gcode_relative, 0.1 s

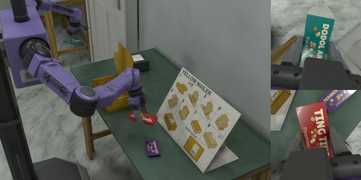R 478 -338 113, 18 -19 -96, -72 -69 0, 57. L 377 693 68, -17 19 -97, 75 66 0, 54. Base. Camera 4 -1478 1091, 30 77 -56, 93 -37 -1

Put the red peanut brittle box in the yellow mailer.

T1 G91 G1 X-7.1 Y20.4 Z0.4 A-0.1 B0.0 C3.2 S55.1
T2 G91 G1 X0.0 Y0.0 Z0.0 A0.0 B0.0 C0.0 S53.1
